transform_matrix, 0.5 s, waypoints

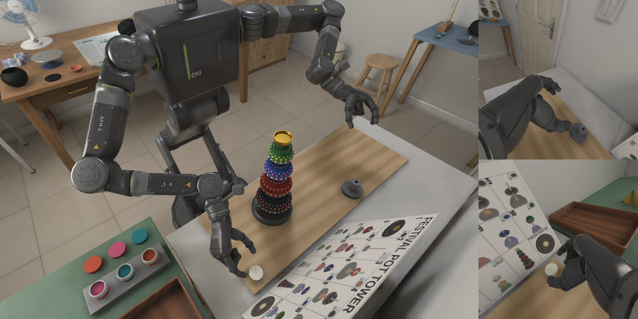R 558 -213 851, 62 35 -70, 49 -87 0, 34, tips 15 13 124, 15 80 125, 6 43 74, -10 41 66, -22 39 60. L 477 337 996, 69 -29 -67, -38 -92 0, 70, tips 15 -4 125, 24 -89 126, 6 -89 126, -10 -40 66, -21 -39 59. Base. Camera 749 -382 1515, -55 41 -73, 61 79 -1
right matrix: 0.607 0.493 0.623 0.558 0.346 -0.870 0.351 -0.213 0.715 0.003 -0.699 0.851; gripper: 0.034; thumb: 0.015 0.013 0.124; index: 0.015 0.080 0.125; middle: 0.006 0.043 0.074; ring: -0.010 0.041 0.066; little: -0.022 0.039 0.060
left matrix: 0.614 -0.385 0.689 0.477 -0.258 -0.923 -0.286 0.337 0.746 -0.002 -0.666 0.996; gripper: 0.070; thumb: 0.015 -0.004 0.125; index: 0.024 -0.089 0.126; middle: 0.006 -0.089 0.126; ring: -0.010 -0.040 0.066; little: -0.021 -0.039 0.059
base: 0.000 0.000 0.000

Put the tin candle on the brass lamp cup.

right matrix: 0.605 0.500 0.619 0.579 0.346 -0.866 0.362 -0.205 0.717 -0.005 -0.697 0.809; gripper: 0.032; thumb: 0.015 0.014 0.124; index: 0.015 0.079 0.125; ring: -0.010 0.041 0.065; little: -0.021 0.039 0.059
left middle: 0.007 -0.090 0.126
